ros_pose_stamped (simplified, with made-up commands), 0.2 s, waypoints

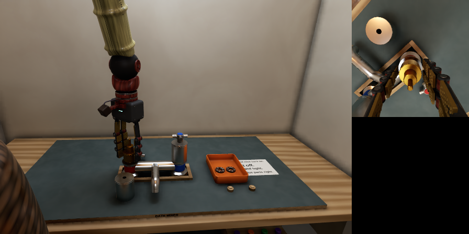R 584 -63 97, 0 0 -100, 43 90 0, 53. Base. Camera -3 -287 448, 93 12 -34, 14 -99 3
pose: {position: {x: 0.5839, y: -0.0633, z: 0.0971}, orientation: {x: 0.222, y: 0.975, z: 0.000, w: 0.002}}
gripper: {position: 0.0526}
base: {forward: 0.0000, left: 0.0000, turn_left: 0.000}

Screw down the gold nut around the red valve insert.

pose: {position: {x: 0.5842, y: -0.0625, z: 0.0974}, orientation: {x: -0.038, y: 0.999, z: 0.000, w: 0.001}}
base: {forward: -0.0001, left: 0.0000, turn_left: 0.000}
